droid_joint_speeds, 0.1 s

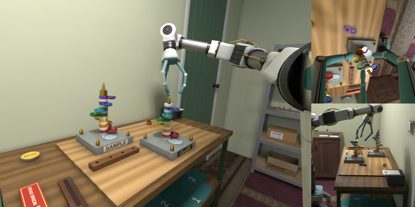R joints 129 61 -110 78 -61 112 51, 501 -349 235, -27 21 -94, -81 49 34, 58, tips 0 -36 200, 31 18 200, -31 17 200. Torso joints 238. Base. Camera 152 290 310, 55 -81 -18, -82 -57 7

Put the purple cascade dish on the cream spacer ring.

[-0.12, -0.03, 0.09, 0.14, -0.43, -0.02, -1.27, 0.67, 0.000, 0.000, 0.000, 0.000, 0.000, 0.000, 0.000, 0.000, 0.000, 0.000, 0.000, 0.000, 0.00]
